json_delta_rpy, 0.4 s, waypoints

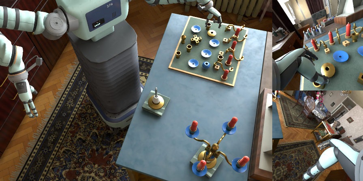R 365 -468 393, 0 0 -100, 91 -42 0, 81, tips 13 -10 103, 18 89 104, 3 90 105. L 294 585 65, 27 -27 -93, -71 -70 0, 42, tips 13 -2 105, 12 -77 105, 5 -37 62. Base. Camera 986 -367 1258, -44 24 -87, 57 82 -6

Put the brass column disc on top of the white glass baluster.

{"right": {"position": {"x": -0.1, "y": 0.4, "z": 0.2}}, "left": {"position": {"x": 12.8, "y": -11.7, "z": -40.0}, "rotation": {"roll": 0.2, "pitch": 0.3, "yaw": 0.7}, "thumb": {"thumb_x": 0.0, "thumb_y": -0.4, "thumb_z": -0.2}, "index": {"index_x": 0.1, "index_y": -0.1, "index_z": -0.3}, "middle": {"middle_x": 0.0, "middle_y": 0.0, "middle_z": -0.7}}, "base": {"forward": -0.1, "left": 0.0, "turn_left": 0.0}}
